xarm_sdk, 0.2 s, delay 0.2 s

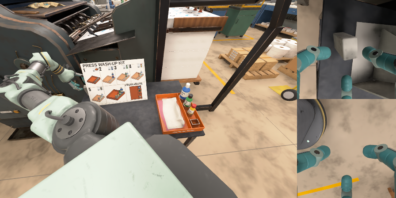R 302 -352 203, 0 -1 -100, 8 -100 1, 55, tips 0 -35 146, 31 18 146, -31 18 146. L 72 822 112, 35 0 -93, 93 8 35, 53, tips 0 35 147, 30 -17 147, -29 -17 147. Base. Head 49 48. Camera 73 60 596, 44 50 -75, 75 -66 0
right.set_servo_cartesian([301.8, -352.2, 202.6, 179.1, -0.2, 4.8])
right.set_gripper_position(330)
right.move_thumb(0.0, -35.4, 146.3)
right.move_index(31.2, 17.7, 146.4)
right.move_middle(-30.6, 18.0, 146.2)
left.set_servo_cartesian([71.8, 821.8, 111.5, 159.3, 1.8, 94.4])
left.set_gripper_position(316)
left.move_thumb(0.0, 34.8, 146.8)
left.move_index(29.9, -17.3, 146.8)
left.move_middle(-29.4, -16.8, 146.9)
base.move(0.0, 0.0, 0.0)
head.move(48.9, 48.1)

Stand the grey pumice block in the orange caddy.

right.set_servo_cartesian([302.1, -352.0, 202.6, 179.1, -0.1, 4.8])
right.set_gripper_position(329)
right.move_thumb(0.0, -35.8, 146.3)
right.move_index(31.8, 18.3, 146.4)
right.move_middle(-30.5, 18.0, 146.2)
left.set_servo_cartesian([86.7, 822.9, 75.3, 159.2, 2.2, 95.9])
left.set_gripper_position(319)
left.move_thumb(0.0, 34.6, 146.8)
left.move_index(29.2, -17.0, 146.5)
left.move_middle(-29.2, -16.6, 146.5)
base.move(-0.2, 0.1, 0.0)
